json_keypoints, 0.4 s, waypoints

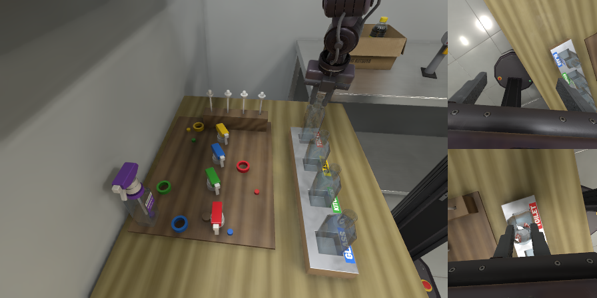R 117 -463 193, -24 -10 -97, -40 92 1, 25. L 441 -50 386, 0 0 -100, 0 -100 0, 110. Base. Camera 723 -284 562, -52 -49 -70, -67 74 -2
{"right": {"points": [145.7, -451.5, 309.0, 125.5, -483.9, 193.0, 107.7, -442.6, 193.3]}, "left": {"points": [440.9, -50.5, 506.2, 440.6, -115.3, 386.0, 440.6, 14.7, 386.3]}, "base": [0.0, 0.0, 0.000]}

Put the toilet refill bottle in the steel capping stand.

{"right": {"points": [147.0, -451.8, 295.8, 125.3, -480.9, 179.9, 110.4, -446.4, 180.2]}, "left": {"points": [441.0, -50.9, 506.1, 440.8, -115.5, 385.9, 440.9, 14.5, 386.3]}, "base": [-0.1, -0.1, 0.000]}
